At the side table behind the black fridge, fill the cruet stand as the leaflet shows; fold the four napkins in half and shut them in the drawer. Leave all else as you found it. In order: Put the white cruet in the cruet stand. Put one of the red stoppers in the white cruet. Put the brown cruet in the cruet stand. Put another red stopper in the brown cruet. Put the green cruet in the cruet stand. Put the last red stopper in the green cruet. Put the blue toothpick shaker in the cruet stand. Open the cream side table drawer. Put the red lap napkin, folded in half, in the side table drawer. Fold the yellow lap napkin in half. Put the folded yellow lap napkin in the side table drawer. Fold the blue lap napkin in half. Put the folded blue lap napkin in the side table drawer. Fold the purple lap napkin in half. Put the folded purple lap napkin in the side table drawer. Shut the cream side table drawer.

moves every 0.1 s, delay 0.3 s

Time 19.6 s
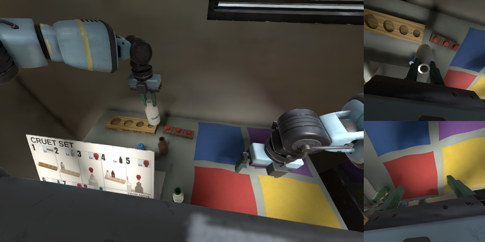C547 R561609294500600500599500487110e629527266 L462595363500600500599500487027e410521310 E508548

L460516517e486514497
L460520515501500500500e488514498
L461520514e490513498
L466517512
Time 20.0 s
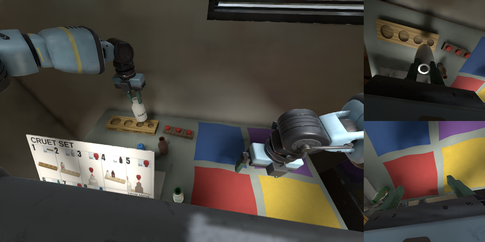C547 R561609293500600500599500487110e629527266 L444600371500600499599500487027e404527309 E508548

L472515509
L480510507500500500500
L487506505
L494503502
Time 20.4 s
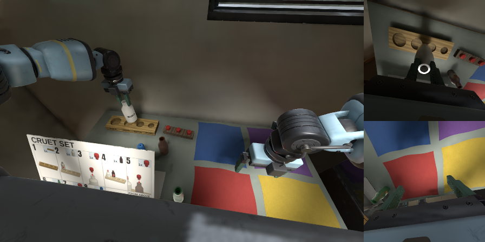C547 R562609294500600500599500486110e629527267 L429609377500600500599500487027e400533308 E508548

hold
hold
hold
hold
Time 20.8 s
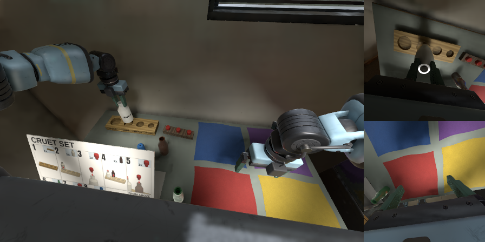C547 R562609294500600500599500487110e629527267 L425611378500600500599500487027e399535308 E508548

L497499501
L493500502
L486500503
L481500503
L475500504
L471501505e496503498
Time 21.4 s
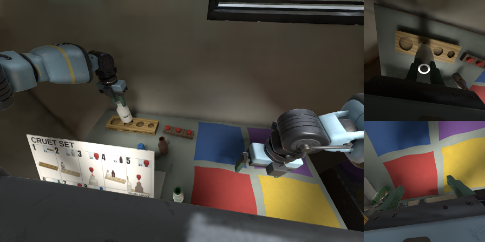C547 R561609294500600500599500487110e629527267 L422611379500600500599500486027e399536308 E508548

L470501506e497503499
L472502506e498505499
L479507504e499507500
L487510503e501507501
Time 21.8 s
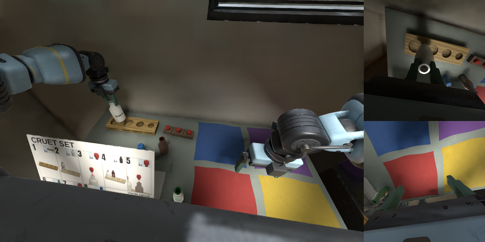C547 R561609294500600500599500487110e629527267 L410611381500600500599500487027e397537307 E508548

R500501499 L494513500
L499508500
L500504500
hold
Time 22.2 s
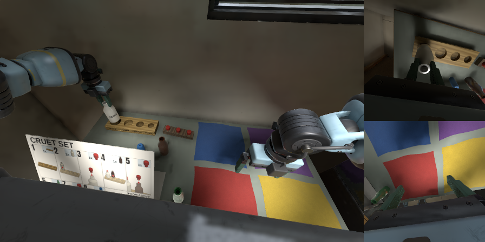C547 R561609293500600500599500487110e629527266 L403615381500600500599500487027e397540307 E508548

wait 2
L501501500
hold
L500502500
L500503500
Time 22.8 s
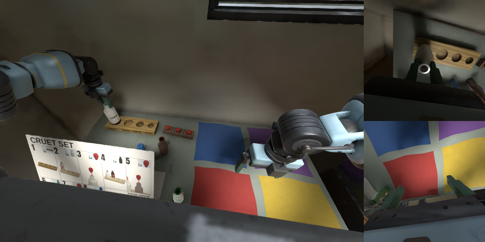C547 R561609293500600500599500487110e629527266 L403616381500600500599500487027e397541307 E508548

L500505499
L500505500
L500505500
L500505500
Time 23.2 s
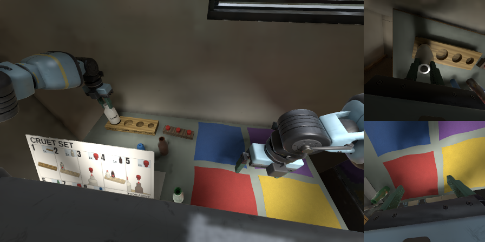C547 R561609293500600500599500487110e629527266 L403618381500600500599500487027e397542307 E508548

L500505500
L500505500
L500505500
L500505500
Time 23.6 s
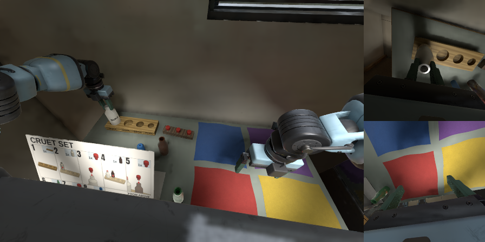C547 R561609293500600500599500487110e629527266 L403620381500600500599500487027e398544308 E508548

L500505499
L500505499
L500506499
L500499500
